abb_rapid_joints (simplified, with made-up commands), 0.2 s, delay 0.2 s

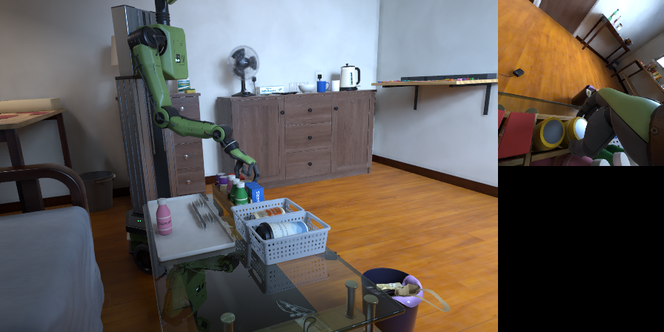R joints 11 2 72 -47 -16, 545 -188 515, 1 -20 -98, 98 21 -3, 41, tips 16 18 124, 24 73 125, 7 74 125, -10 43 56. Torso joints 558. Base. Camera 1142 -1345 903, -44 87 -24, 90 44 -4
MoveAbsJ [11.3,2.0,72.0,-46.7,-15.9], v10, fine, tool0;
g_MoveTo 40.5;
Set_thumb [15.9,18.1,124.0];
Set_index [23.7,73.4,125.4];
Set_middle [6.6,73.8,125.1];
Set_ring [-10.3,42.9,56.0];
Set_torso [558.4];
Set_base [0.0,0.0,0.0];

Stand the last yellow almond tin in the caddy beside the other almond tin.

MoveAbsJ [11.8,1.9,68.2,-43.3,-16.0], v80, fine, tool0;
g_MoveTo 25.4;
Set_thumb [17.0,32.1,121.3];
Set_index [22.7,65.9,124.2];
Set_middle [6.5,66.4,123.0];
Set_ring [-10.3,42.1,56.5];
